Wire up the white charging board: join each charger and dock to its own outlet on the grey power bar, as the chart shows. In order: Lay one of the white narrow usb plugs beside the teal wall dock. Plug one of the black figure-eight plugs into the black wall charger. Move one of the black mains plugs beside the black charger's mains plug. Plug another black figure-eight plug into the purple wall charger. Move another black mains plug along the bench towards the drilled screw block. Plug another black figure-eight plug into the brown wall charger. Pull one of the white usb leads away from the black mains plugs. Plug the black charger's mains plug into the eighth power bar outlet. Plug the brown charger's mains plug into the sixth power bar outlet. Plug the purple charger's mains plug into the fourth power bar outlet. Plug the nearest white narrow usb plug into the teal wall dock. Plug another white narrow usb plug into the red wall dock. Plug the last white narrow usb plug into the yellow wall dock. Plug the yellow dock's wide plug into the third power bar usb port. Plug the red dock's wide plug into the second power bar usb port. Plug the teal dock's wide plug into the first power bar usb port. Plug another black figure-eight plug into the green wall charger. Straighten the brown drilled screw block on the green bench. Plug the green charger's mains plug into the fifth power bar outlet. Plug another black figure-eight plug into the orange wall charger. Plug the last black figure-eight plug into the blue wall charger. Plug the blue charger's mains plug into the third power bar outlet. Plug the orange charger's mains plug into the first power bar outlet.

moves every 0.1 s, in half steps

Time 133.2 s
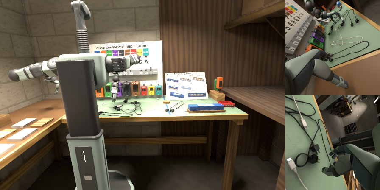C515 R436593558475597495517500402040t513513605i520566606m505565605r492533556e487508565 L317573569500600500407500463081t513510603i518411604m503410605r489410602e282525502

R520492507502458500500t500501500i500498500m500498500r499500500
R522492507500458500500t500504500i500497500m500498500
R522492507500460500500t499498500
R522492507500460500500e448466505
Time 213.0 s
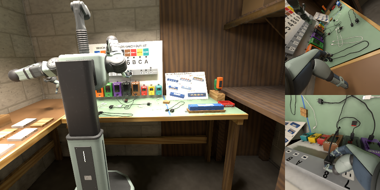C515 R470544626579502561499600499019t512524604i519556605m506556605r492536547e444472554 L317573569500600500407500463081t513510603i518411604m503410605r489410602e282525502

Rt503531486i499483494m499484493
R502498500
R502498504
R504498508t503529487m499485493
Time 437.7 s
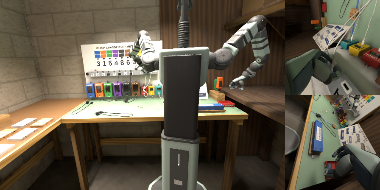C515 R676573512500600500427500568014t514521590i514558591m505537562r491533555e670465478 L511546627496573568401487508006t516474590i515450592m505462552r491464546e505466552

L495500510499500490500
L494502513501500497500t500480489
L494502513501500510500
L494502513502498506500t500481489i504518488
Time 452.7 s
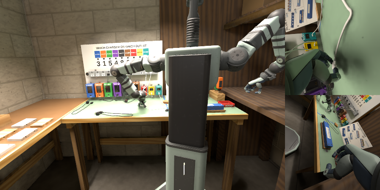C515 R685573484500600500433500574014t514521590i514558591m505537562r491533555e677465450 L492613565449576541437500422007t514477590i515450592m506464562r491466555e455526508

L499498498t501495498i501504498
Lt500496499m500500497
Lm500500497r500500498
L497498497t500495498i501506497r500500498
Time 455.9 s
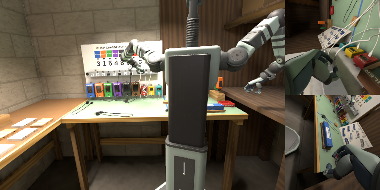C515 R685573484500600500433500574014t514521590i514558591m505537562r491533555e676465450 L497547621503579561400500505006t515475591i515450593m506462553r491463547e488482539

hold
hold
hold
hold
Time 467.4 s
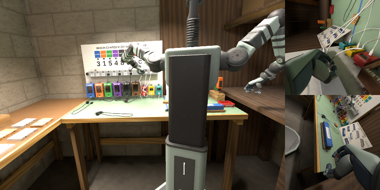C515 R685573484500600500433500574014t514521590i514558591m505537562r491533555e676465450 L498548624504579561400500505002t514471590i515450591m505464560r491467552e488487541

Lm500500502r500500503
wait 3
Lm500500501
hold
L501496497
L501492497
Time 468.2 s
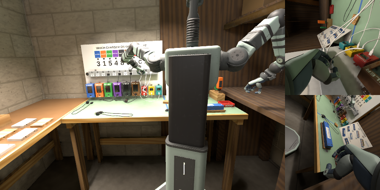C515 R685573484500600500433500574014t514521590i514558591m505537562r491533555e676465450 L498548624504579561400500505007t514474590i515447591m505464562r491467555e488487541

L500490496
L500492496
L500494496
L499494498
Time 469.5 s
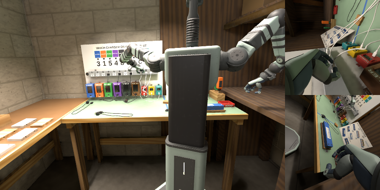C515 R685573484500600500433500574014t514521590i514558591m505537562r491533555e676465450 L497545623509579561400507505007t514474590i515447591m505464562r491467555e485488540

hold
hold
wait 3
Lt500499500i500502500
Lt500496500i500505500
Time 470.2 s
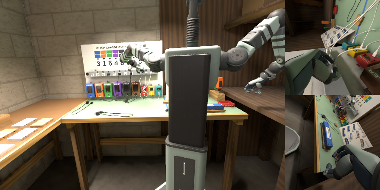C515 R685573484500600500433500574014t514521590i514558591m505537562r491533555e676465450 L498545623509579561400507505006t514474590i515447592m505464562r491467555e485488540

hold
Li500505500
L500498496t500498500i501505500
Lt500498500i501505500
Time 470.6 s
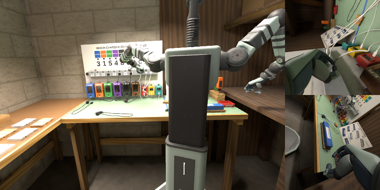C515 R685573484500600500433500574014t514521590i514558591m505537562r491533555e676465450 L498545623509579561400507505000t514470590i516453592m505464562r491467555e485488540

Lt500497500i501505500
Lt500496500i500502500
Lt500501500i500501499
Lt502491495i502510494m500500499r500500499
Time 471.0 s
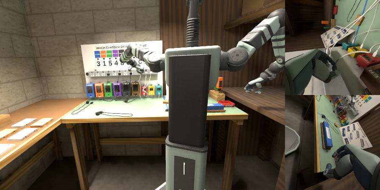C515 R685573484500600500433500574014t514521590i514558591m505537562r491533555e676465450 L498545623509579561400507506000t514469591i516455592m505464563r491467555e485488540

L500500500t503483488i504517486m500500497r500500498
L501500502t504477482i506521481r500500497
L502500504m500500497
L502502506t503476482i505521482m500500497r500500498
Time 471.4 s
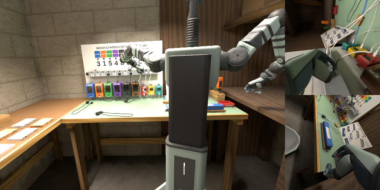C515 R685573484500600500433500574014t514521590i514558591m505537562r491533555e676465450 L498545623509579561400507506000t516469591i516456591m505464559r491467552e485489540

L501504508t503476481r500500498
L503504512m500500497r500500498
L502504514
Li505521483m500500497r500499498
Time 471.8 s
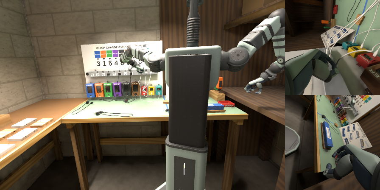C515 R685573484500600500433500574014t514521590i514558591m505537562r491533555e677465450 L498545625508579561400507505000t516465589i517459589m505464556r491466550e485491541

L500504511499500498500t503479484r500499498
Lt503479484i505519484m500500498r500499498
Lm500499498r500499498
hold
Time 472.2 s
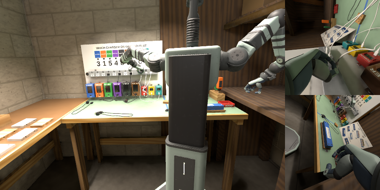C515 R685573484500600500433500574014t514521590i514558591m505537562r491533555e676465450 L498546626509579561400507505000t516465589i516459590m505463553r491465548e484492541

L500500496t503478483m500499499r500499499
Lt502480486i504517486r500499499
Lt503479484i505518484
hold
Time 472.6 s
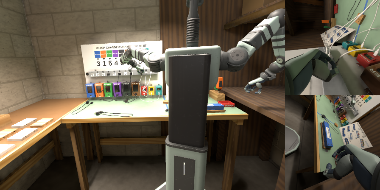C515 R685573484500600500433500574014t514521590i514558591m505537562r491533555e676465450 L498546626509579561400507505000t516465590i516459590m505462553r491464547e484492541

Lt503479484i505518484
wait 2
Lt503481485i505517485
Lt502485489i504513489m500499498r500499498
Lt501489491i503509492
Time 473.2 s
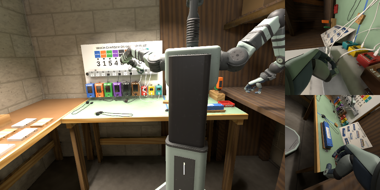C515 R685573484500600500433500574014t514521590i514558591m505537562r491533555e676465450 L498546626509579561400507505000t516465590i516459590m505462552r491463546e484492541

Lt500494495i502505496
Lt499499498i501500499m500499498r500499498
Lt499502500i500498501m500500501r500499500
Lt499502500i500498501m500501503r500501503
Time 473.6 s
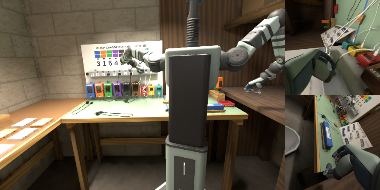C515 R685573484500600500433500574014t514521590i514558591m505537562r491533555e676465450 L498546625509579561400507505000t515467589i517457590m505461551r491463545e484492541

Lm500501504
Lt500501500i500498501m500501504r500501504
L501498497t500507501i499491502m500501506r500501504
Lt499512502i498485502m500501506r500501504
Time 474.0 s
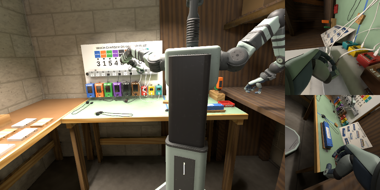C515 R685573484500600500433500574014t514521590i514558591m505537562r491533555e676465450 L498546625509579561400507505000t515471589i516453591m505463557r491465550e484492541

Lt499513501i498485501m500501507r500501505
Lt499511501i498488500r500501505
Lt500504500i499495500
Li499499500
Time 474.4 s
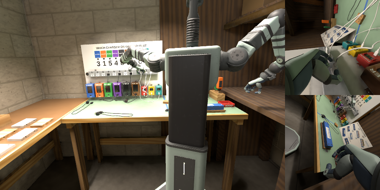C515 R685573484500600500433500574014t514521590i514558591m505537562r491533555e676465450 L498546626509579561400507505018t514482590i514439591m505464562r492466555e484492541

Lt500499500i500501500
Lt500498500i500502500
hold
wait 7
L501502493
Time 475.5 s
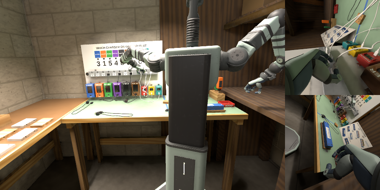C515 R685573484500600500433500574014t514521590i514558591m505537562r491533555e676465450 L498546626509579561400507505015t514480590i514441591m505464562r492466555e484492541

L502504488
L502504488
L501502491
hold
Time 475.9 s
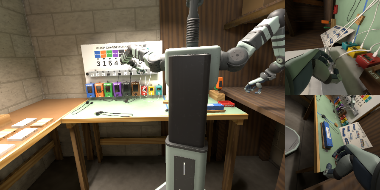C515 R685573484500600500433500574014t514521590i514558591m505537562r491533555e676465450 L498547624509579561400507505015t514480590i514441591m505464562r492466555e485490541

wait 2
Lt500498500i500503500
Lt500497500i500505500
Lt500497500
Lt500497500i500505500
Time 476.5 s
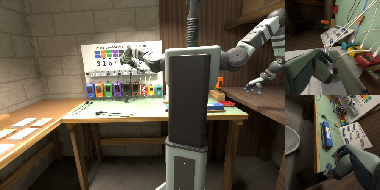C515 R685573484500600500433500574014t514521590i514558591m505537562r491533555e676465450 L498547624509579561400507505011t514478591i514445592m505464562r492466555e485490541

Lt500497500i500505500
Li500505500
Lt500497500i500505500
Lt500497500i500505500
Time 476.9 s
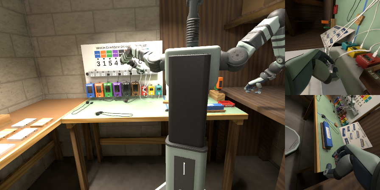C515 R685573484500600500433500574014t514521590i514558591m505537562r491533555e676465450 L498547624509579561400507505005t514474591i515450592m505464562r492466555e485490541

Lt500497500i500505500
Lt500497500i501505500
Lt500496500i500500499
Lt500496500
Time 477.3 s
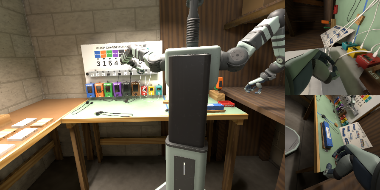C515 R685573484500600500433500574014t514521590i514558591m505537562r491533555e676465450 L498547624509579561400507505000t514471591i516454592m505464562r492466555e485490541

Lt501496498i501506497m500500499
Lt502488492i503515491m500500498r500500498
Lt503480485i505522483m500500497
Lt504477482i506522481m500500497r500500497
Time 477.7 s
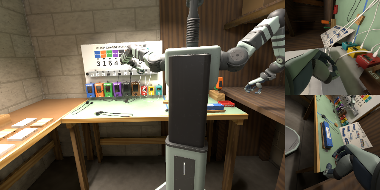C515 R685573484500600500433500574014t514521590i514558591m505537562r491533555e676465450 L498547624509579561400507505000t515471591i516455592m506464561r492466554e485490541

L500500496t504476482i506522481m500500497
Lm500500497r500500498
Lr500500498
Lt504476481i506523480m500500497r500500498
L499498498
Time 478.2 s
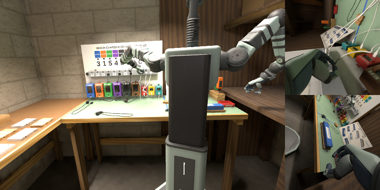C515 R685573484500600500433500574014t514521590i514558591m505537562r491533555e676465450 L499547624509579561400507505000t514471592i516455592m506464557r492466551e485490541

L500498500m500500497r500500498
hold
hold
Lm500499499r500499498
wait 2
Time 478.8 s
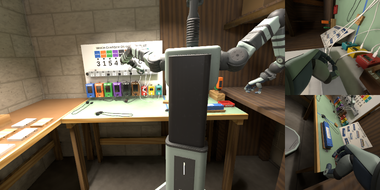C515 R685573484500600500433500574014t514521590i514558591m505537562r491533555e676465450 L498547624509579561400507505000t515471592i516455593m506463553r492465547e485490541

L501496502
L502494504t504476480r500499499
L503494507
L503494512
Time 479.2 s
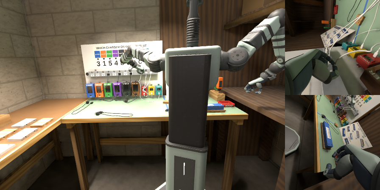C515 R685573484500600500433500574014t514521590i514558591m505537562r491533555e676465450 L499546624509579560400507505000t515471592i516455592m506463553r491464547e485491541

L504494514
L502496514
L503498516
L501500517
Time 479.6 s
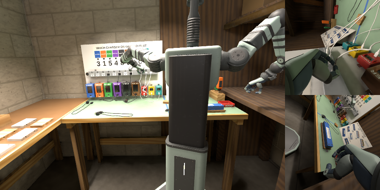C515 R685573483500600500433500574014t514521590i514558591m505537562r491533555e677465450 L499546625509579560400507506000t517471591i516455592m506463553r492464546e485492541

L501500517
hold
hold
L502500506t500486492i502513492
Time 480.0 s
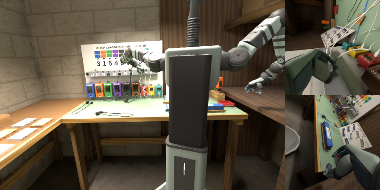C515 R685573483500600500433500574014t514521590i514558591m505537562r491533555e677465450 L499546625509579560400507506000t517471591i516455592m506463553r492464546e485493542

L503500497t499500500i500501500
L502500495t500501500i500499500
L501496493
L500484485t500501500i499498500
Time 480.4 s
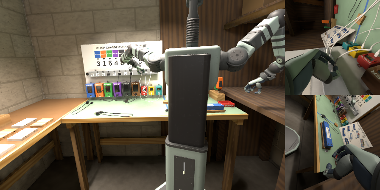C515 R685573485500600499433500574014t514521590i514558591m505537562r491533555e677465450 L499546625509579561400507505002t517473591i516455592m506463553r492464546e486489541

L497472473t500501500i499498500
L484464463t500504499i499494500m500500501r500500501
L472464460t499506500i499491500m500501505r500501504
L457474466t498508500i499489500m500500505r500501505
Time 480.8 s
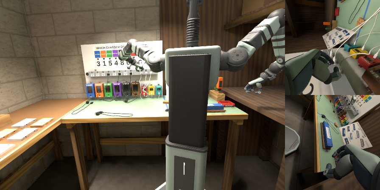C515 R685573484500600500433500574014t514521590i514558591m505537562r491533555e676465450 L495539618509579561400507505009t516477591i515448592m506463556r492465549e485482537

L450484475i499491500m500500505r500500505
L464494487m500500505r500501505
Lt499501500
Lr500501503
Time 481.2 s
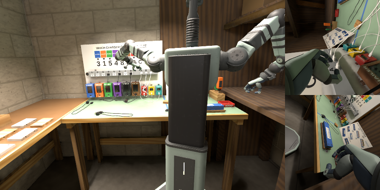C515 R685573484500600500433500574014t514521590i514558591m505537562r491533555e676465450 L489538616509579561400508505017t515481591i514441592m506463561r492466554e481483534

L503498497t499500499
hold
Lm500500501
Lt500500501i500499501
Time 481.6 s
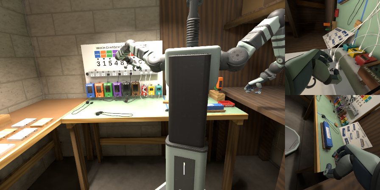C515 R685573484500600500433500574014t514521590i514558591m505537562r491533555e676465450 L489538616509579561400507505017t514481590i514441592m506463562r492466555e481483534

Lt500505507i500493508m499499510
Lt500515513i501482513m498489528
Lt500524512i503475510m499463540
Lt501525506i505479504m500451532
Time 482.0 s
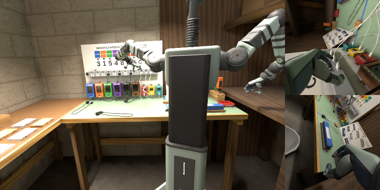C515 R685573484500600500433500574014t514521590i514558591m505537562r491533555e676465450 L489538616509579561400507505055t514499604i515418605m504444598r492466555e481483534

Lt499516501i505489500m501462516
Li504496500m502476502
Li502499500
hold
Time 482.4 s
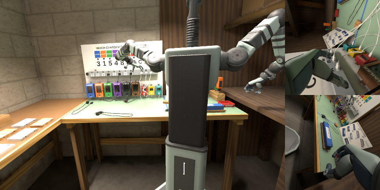C515 R685573484500600500433500574014t514521590i514558591m505537562r491533555e676465450 L489538616509579561400507505081t513510603i520411604m506411605r492466555e481483534

Lm500498500e495496493
hold
Le491494489
L508496477500496500500t499497501i500503501m500504500
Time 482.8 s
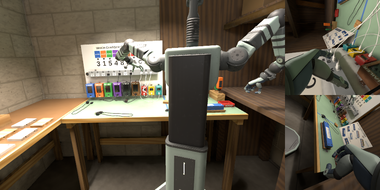C515 R685573484500600500433500574014t514521590i514558591m505537562r491533555e677465450 L490538616509579561400508505081t513510603i520411604m505410605r492466555e479482533

L520492444500488500500t499494501i500506501m500508500
L533490423498478501500t500491501i500509501m500510500e560396462
L543494423496468500500t500489500i500510500m500511500e573402458
L553504436494462500500t500489500i500511500m500511500e579420467
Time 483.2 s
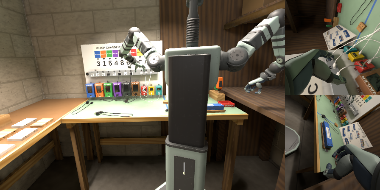C515 R685573484500600500433500574014t514521590i514558591m505537562r491533555e676465450 L496537602498580560401507487065t513499605i520422606m505422605r492466555e490464525

L554510449493460499500t500489500i500511500m500511500e582436474
L554514458493462499500t500489500i500511500m500511500e588452487
L554514464493462499500t500489500i500510500m500511500e600464495
L554516468495462498500t500488499i500504500m500505499r500500499e601474497
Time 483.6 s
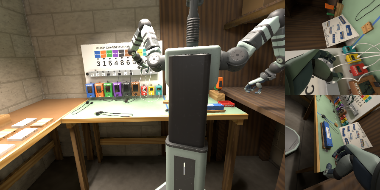C515 R685573484500600500433500574014t514521590i514558591m505537562r491533555e677465450 L507540593482582554409506460039t513487605i520435606m505435605r492466555e508453521

L555518470495462498500t500501500m500501500r500501500
L554520473495462498500t500501500i500502500m500502500
L553524477494462496500t500499500m500501500r500500501
L554532484496460495500t501481496i499510498m500509498r500499499
